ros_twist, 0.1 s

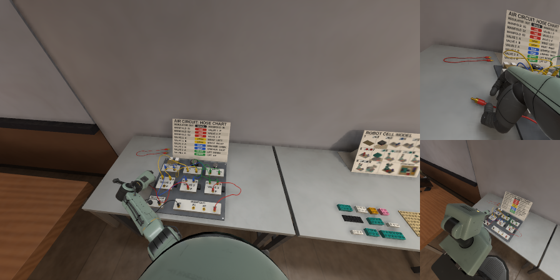R 590 457 24, 24 33 -91, 87 -49 5, 11, tips 22 35 129, 23 78 130, 8 52 90, -13 48 80. Base. Head 3 44. Camera 111 3 889, 72 4 -70, 5 -100 0

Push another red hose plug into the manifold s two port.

twist: {linear: {x: 0.027, y: 0.061, z: -0.059}, angular: {x: 0.00, y: 0.00, z: 0.00}}
gripper: {position: 0.011}
thumb: {thumb_x: 0.000, thumb_y: 0.000, thumb_z: 0.000}
index: {index_x: 0.000, index_y: 0.000, index_z: 0.000}
middle: {middle_x: 0.000, middle_y: 0.000, middle_z: 0.000}
ring: {ring_x: 0.000, ring_y: 0.000, ring_z: 0.000}
cmd_vel: {linear: {x: 0.000, y: 0.000}, angular: {z: 0.00}}
head: {pan: 0.00, tilt: 0.00}
